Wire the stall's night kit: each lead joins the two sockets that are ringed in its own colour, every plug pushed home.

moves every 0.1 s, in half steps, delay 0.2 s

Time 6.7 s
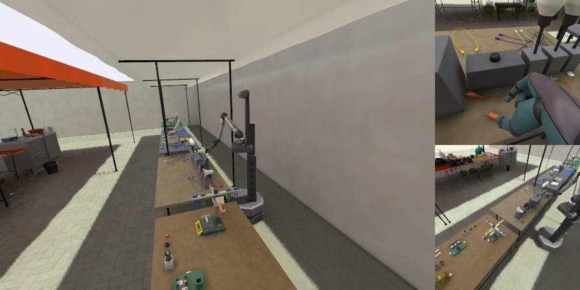C516 R457697835483584448405500530015t515526625i515568625m507544574r490541566l479539560e521571868

R501540501
R500520497500500500500
hold
hold
hold
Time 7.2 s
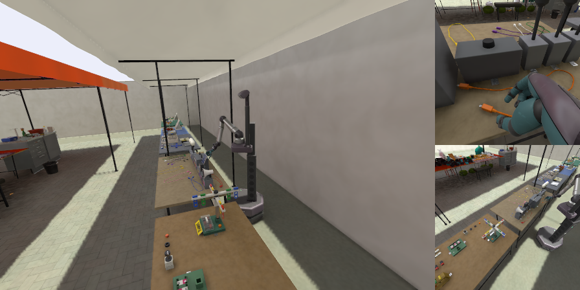C516 R457707837483583447405500530015t515526625i515568625m507544574r490541566l479539560e517583876

hold
hold
hold
R504498498
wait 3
R494506492500502500500
R487514482
R479524472
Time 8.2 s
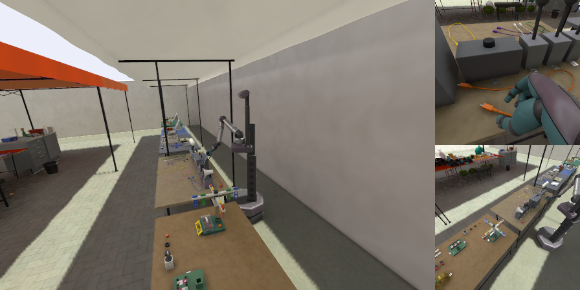C516 R457707837483583447405500530015t515526625i515568625m507544574r490541566l479539560e516583876

R476530470500502500500
R479532472
R485532475500502500500
R491528483
R497522489
